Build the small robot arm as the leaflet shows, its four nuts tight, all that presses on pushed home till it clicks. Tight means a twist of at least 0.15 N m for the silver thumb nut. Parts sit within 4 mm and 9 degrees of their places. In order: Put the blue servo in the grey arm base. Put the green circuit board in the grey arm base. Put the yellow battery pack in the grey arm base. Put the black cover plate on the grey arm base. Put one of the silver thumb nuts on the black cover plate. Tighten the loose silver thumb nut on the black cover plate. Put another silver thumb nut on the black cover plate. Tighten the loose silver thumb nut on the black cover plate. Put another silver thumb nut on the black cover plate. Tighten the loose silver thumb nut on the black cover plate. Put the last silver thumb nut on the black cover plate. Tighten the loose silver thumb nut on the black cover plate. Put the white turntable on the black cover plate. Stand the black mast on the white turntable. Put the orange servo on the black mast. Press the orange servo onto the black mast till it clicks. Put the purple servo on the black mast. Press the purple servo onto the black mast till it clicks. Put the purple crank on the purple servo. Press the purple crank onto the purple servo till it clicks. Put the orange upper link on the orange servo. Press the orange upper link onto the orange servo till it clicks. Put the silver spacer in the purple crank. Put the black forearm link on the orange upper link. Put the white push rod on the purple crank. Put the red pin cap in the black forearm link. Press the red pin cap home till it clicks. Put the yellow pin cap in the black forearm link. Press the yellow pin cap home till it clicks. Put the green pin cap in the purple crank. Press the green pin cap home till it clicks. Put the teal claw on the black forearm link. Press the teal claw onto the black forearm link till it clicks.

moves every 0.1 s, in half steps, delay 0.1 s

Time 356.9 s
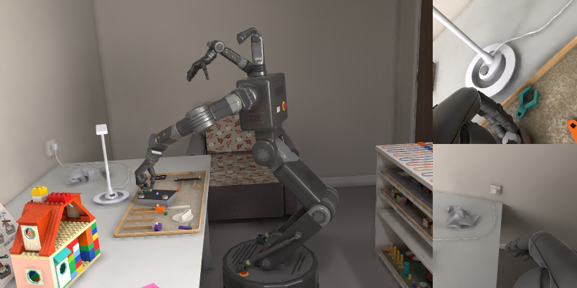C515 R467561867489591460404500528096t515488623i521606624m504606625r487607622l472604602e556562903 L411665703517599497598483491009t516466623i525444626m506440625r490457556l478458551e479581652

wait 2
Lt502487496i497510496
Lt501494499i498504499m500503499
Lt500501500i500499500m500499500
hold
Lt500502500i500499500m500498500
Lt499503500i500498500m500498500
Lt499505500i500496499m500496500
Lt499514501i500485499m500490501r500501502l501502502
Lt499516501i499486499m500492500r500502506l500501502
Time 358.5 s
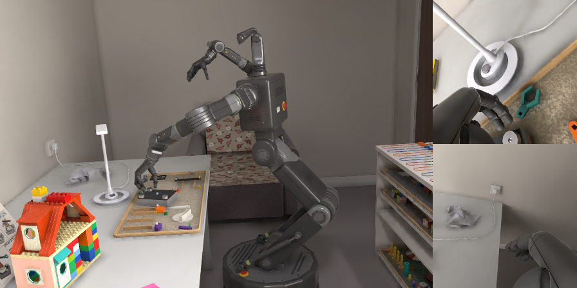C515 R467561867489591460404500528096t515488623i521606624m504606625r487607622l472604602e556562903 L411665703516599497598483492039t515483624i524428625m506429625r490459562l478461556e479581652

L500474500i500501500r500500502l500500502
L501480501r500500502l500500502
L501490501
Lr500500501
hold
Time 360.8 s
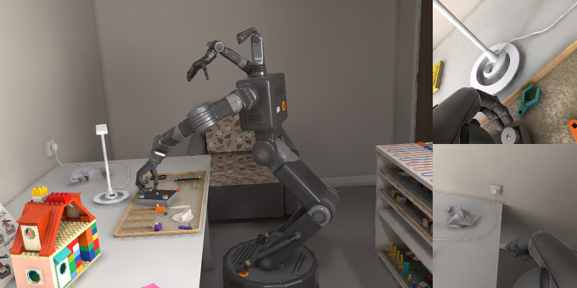C515 R467561867489591460404500528096t515488623i521606624m504606625r487607622l472604602e556562903 L412666702510599498599490493034t515478624i524429626m506429625r490459566l478461560e481581651

L506498500503498514500
L501498501502494507500
L500498503500470500500
L500500503500442500500
L500498503500426500500
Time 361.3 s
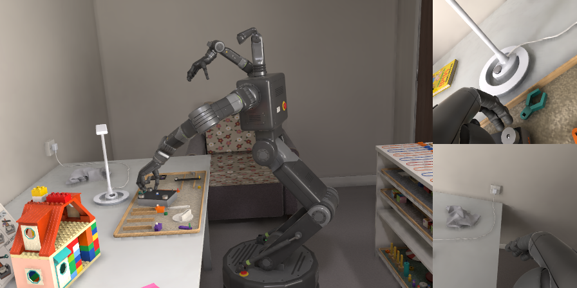C515 R467560867489591460404500528096t515488623i521606624m504606625r487607622l472604602e556562903 L412666702500600500600500502034t515478624i524429626m506429625r490459566l478461560e482580650

L501498501500422500500
L501498501499422499500t501500500
L500500500499428499500e454526539
L501498501499454499500
L500498500
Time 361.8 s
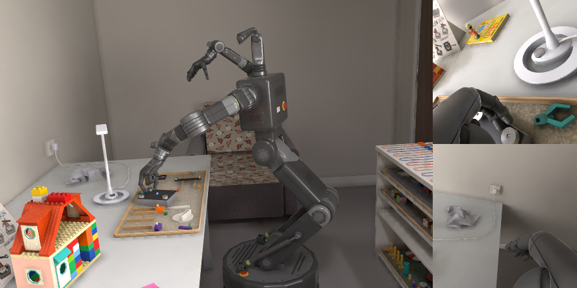C515 R467560867489591460404500528096t515488623i521606624m504606625r487607622l472604602e556562903 L412666703500600501575500566034t515478624i524429626m506429625r490459566l478461560e473587657

hold
L500498500500500500500
hold
Lt500498500i500504500m500502500
Lt500496500i500506500m500504500
Lt500496500i500506500m500504500
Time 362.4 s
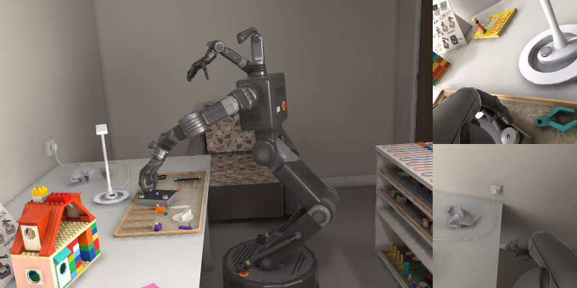C515 R467561867489591460404500528096t515488623i521606624m504606625r487607622l472604602e557562903 L412666703500600500573500569033t515477624i524430626m506429625r490459566l478461560e471588659

Lt500496500i500506499m500504500
Lt500496500i500506499m500504500
Lt500496500i499501500m500504500
Lt500496500i499500500m500504500
Lt500501500m500504500
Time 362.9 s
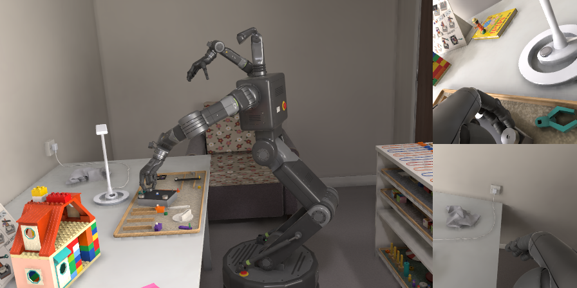C515 R467561867489591460404500528096t515488623i521606624m504606625r487607622l472604602e557562903 L412666703500600500573500568021t515472624i525437625m506435625r490459566l478461560e471588659

Lt500495499i499504499m500502499
Lt501484495i499509497m500507497r500500498l501500498
Lt502475491i498513496m499510495r500500497
Lt502481494i499510497m499508497l501500497
Li499510497m500508497r500500497
Lr500500497l501500498
Lt501482494l500500498
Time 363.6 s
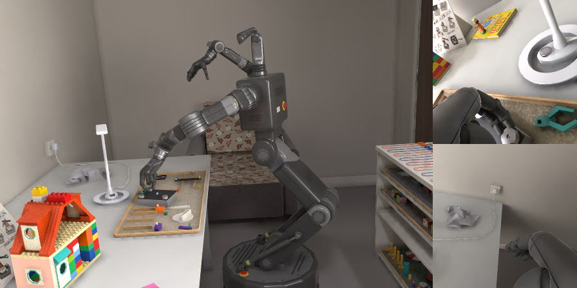C515 R467561867489591460404500528096t515488623i521606624m504606625r487607622l472604602e557562903 L412666703500600500573500569017t516469624i524437625m506438625r490460562l479461556e471588659

Li498510497r500500497l500500498
hold
Lt501479493i498512497m499510496r500499497l500499498
L501498501500504500500t501482494i498510497m499508497l500499498
L501498501500510500500l500499498
L501498501500514500500t501479493i498511496m500509496r500499499
L501498501500516500500t502476491i498513495m500510495l500499499
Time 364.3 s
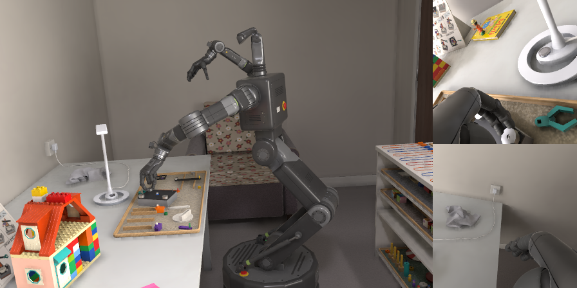C515 R467561867489591460404500528096t515488623i521606624m504606625r487607622l472604602e556562903 L412666703500600500575500566016t516469624i524437625m506438625r490459557l478459552e471587658

L501498501500516500500t502474490i497514495m500511495r499499499
L501498501500516500500t501474490r499499499
L501498501500516500500t500474490
L501498501500516500500t499474490i498515495
L501498501500516500500
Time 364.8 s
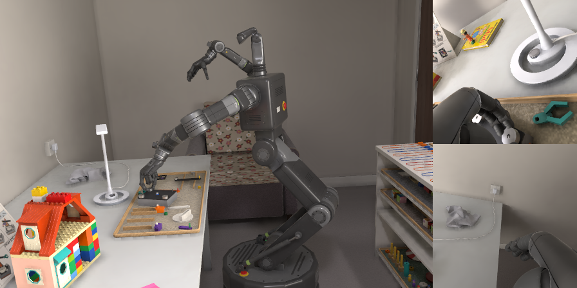C515 R467560867489591460404500528096t515488623i521606624m504606625r487607622l472604602e556562903 L412666702500600500583500556016t518469624i523437625m506439625r490458556l478458551e474586656

L500498503500512500500
L500498503500508500500t497474489
L500498503503506500500
L500498503503506500500t496474489
L500498503500506500500
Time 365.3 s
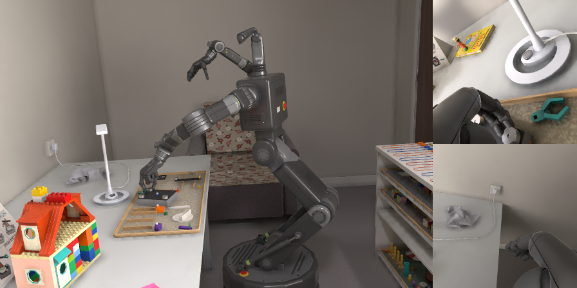C515 R467560867489591460404500528096t515488623i521606624m504606625r487607622l472604602e556562903 L412666702500600500588500548016t519469624i523436626m506439625r490457556l478458551e475585655

L500498503500506500500t496475490
L500498503500506500500
L501498501500506500500
L501498501500506500500
L500498503500506500500
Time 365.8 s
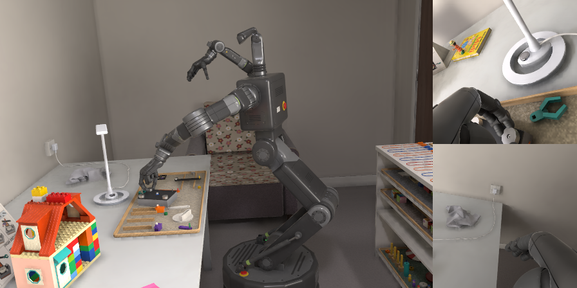C515 R467560867489591460404500528096t515488623i521606624m504606625r487607622l472604602e557562903 L412666702500600500590500544016t517469624i523437626m506438625r490457556l478458551e476585654

L500498503500506500500t495475490
L500498503501510499500
L501498501501514499500
L500498500500516500500
L500498503500516500500
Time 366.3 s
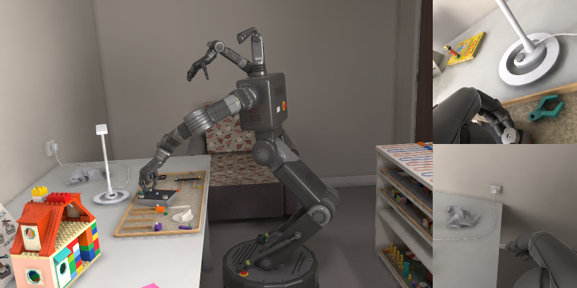C515 R467560867489591460404500528096t515488623i521606624m504606625r487607622l472604602e557562903 L412666702500600500592500538016t514469624i523436626m506438625r490457556l478458551e477584653

L500498503500518500500t504477491
L500498503501518501500
L500498503501516501500
L500498503500510500500t504476491i498516494
L500498503500508500500
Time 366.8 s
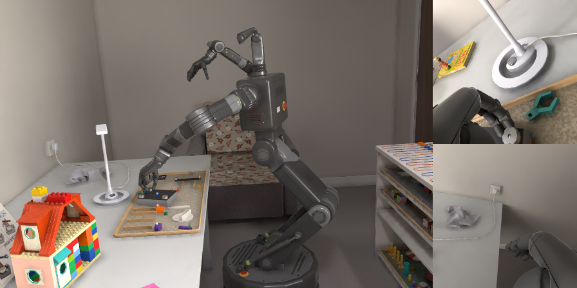C515 R467560867489591460404500528096t515488623i521606624m504606625r487607622l472604602e556562903 L412666702500600500597501525015t511468623i523436626m506439624r490457556l478458551e479583652

hold
L500498506501506499500
L500498506501506499500
L500498506500510500500
L502498504500514500500
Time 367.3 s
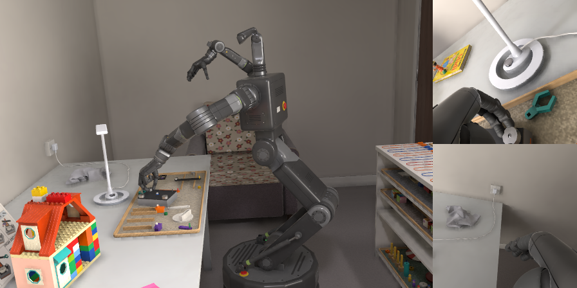C515 R467560867489591460404500528096t515488623i521606624m504606625r487607622l472604602e557562903 L412666702500600500598500520015t513468624i524436625m506440624r490457556l478458551e480582651

L502498504500516500500t504475491m500509496
L500498503500516500500
L500498503500518500500
L500498503500518500500t508476491i497520494
L500498506501516501500
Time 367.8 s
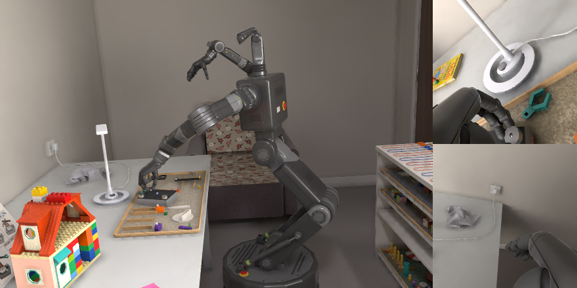C515 R467560867489591460404500528096t515488623i521606624m504606625r487607622l472604602e557562903 L412666702500600500600500508011t510466623i524436625m506444623r490457556l478458551e482581650

L500498506501516501500
L500498506500514500500t508475490i496520492m500503499
Lm500501500
hold
hold
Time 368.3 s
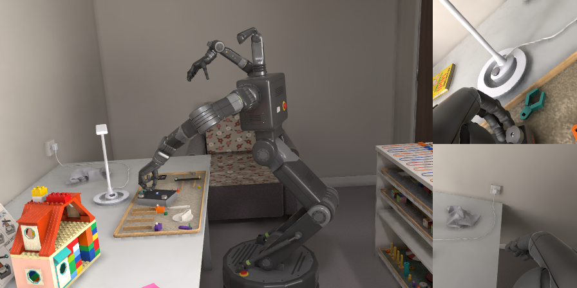C515 R467560867489591460404500528096t515488623i521606624m504606625r487607622l472604602e557562903 L412666702499600500600501497010t513467624i524436626m506446622r490457556l478458551e483580649

L501498501500500500500
hold
hold
L500498503t508475490i497522492m500500501
L501498501
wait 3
L500498503t505482494i498516495
L500500506501500499500t502495499i499505499
L500500511t500501500i500499500m500499500
L500500517500494497500t500501500m500498500
L502500516500470497500t501501499i500498499m500497500
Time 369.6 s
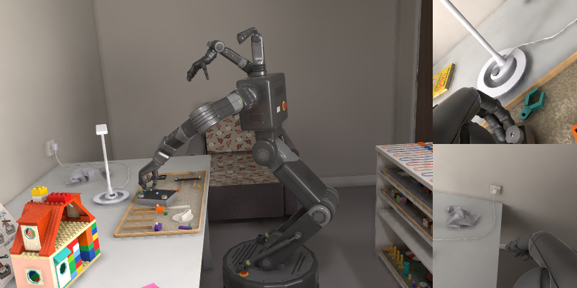C515 R467560867489591460404500528096t515488623i521606624m504606625r487607622l472604602e556562903 L412666702500600500600500497013t513468624i524435627m506445623r490457556l478458551e483580649

L502500513500444500500t501502500i500498500m500496501
L500498508500430500500t502505500i499495500m500490501r500501502l500500501
L500498506500426500500t503510500i500494499m501485501r500500504
L500498503500426500500t503509500i500496499m501485501r500501503l501502505
L501500499497424500500t501504500m500492501r500501506l501501503
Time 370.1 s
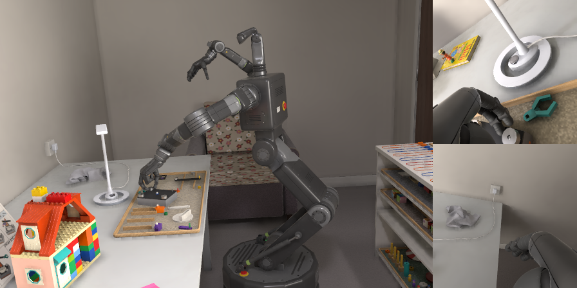C515 R467561867489591460404500528096t515488623i521606624m504606625r487607622l472604602e557562903 L412666704500600501592499540028t514475624i524430626m506434624r490458558l478458552e476585654

L500498497497424500500t500500501m500499501l501502504
L501498499499430499500i500501500m500502501r500501505l501502503e460524542
L501498499499456499500m500502500r500500502
L500500500t500499500m500502500r500500502l500500502
hold
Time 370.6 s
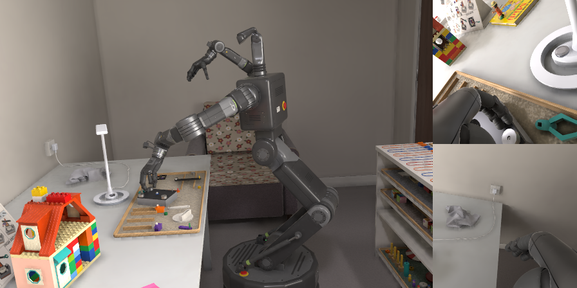C515 R467560867489591460404500528096t515488623i521606624m504606625r487607622l472604602e557562903 L412666704500600501556499583036t515479625i524428625m507428625r490460565l479462558e467592663

L501500499500500500500
hold
Lt500495500i500504500m500505500
hold
Lt500495500i500505500m500505500
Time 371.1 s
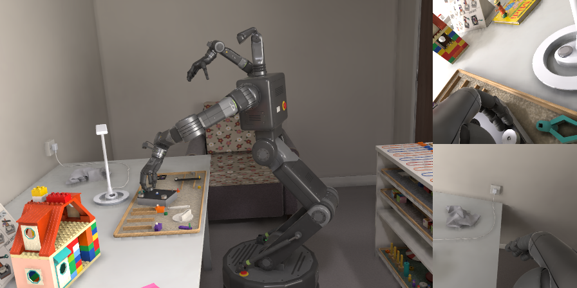C515 R467561867489591460404500528096t515488623i521606624m504606625r487607622l472604602e557562903 L412666704500600500553500585029t515476625i524431625m507432625r490460566l479461559e467592664

Lt500495500i500505500m500505500
Lt500500499i500505500m500505500
Lt500501500i500505500m500505500
Li500505500m500505500
Li500506500m500505500
